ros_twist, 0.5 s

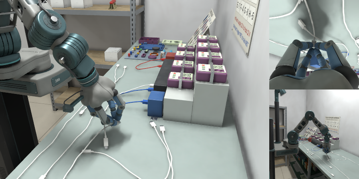R 495 -198 867, 28 30 -91, -21 95 25, 7, tips 0 -17 158, 15 0 158, 0 9 158, -10 0 157. Base. Camera 743 -795 1276, -26 86 -44, 96 28 -1

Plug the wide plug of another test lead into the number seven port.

twist: {linear: {x: 0.002, y: 0.185, z: 0.033}, angular: {x: -0.06, y: 0.09, z: -0.36}}
gripper: {position: 0.000}
thumb: {thumb_x: 0.000, thumb_y: 0.000, thumb_z: 0.000}
index: {index_x: 0.000, index_y: 0.000, index_z: 0.000}
middle: {middle_x: 0.000, middle_y: 0.000, middle_z: 0.000}
ring: {ring_x: 0.000, ring_y: 0.000, ring_z: 0.000}
cmd_vel: {linear: {x: 0.000, y: 0.000}, angular: {z: 0.000}}
